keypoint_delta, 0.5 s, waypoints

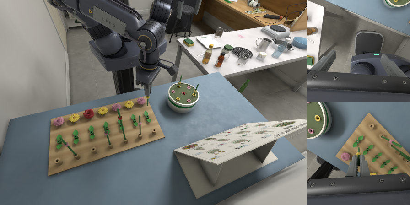R 2 430 418, 0 100 0, -41 0 -91, 5. L 192 281 839, 0 100 0, -81 0 -59, 110. Camera 632, 4 76 64, 100 -6 0

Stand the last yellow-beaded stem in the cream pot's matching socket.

R651487579499500495503500504 L501500501500500499500500499
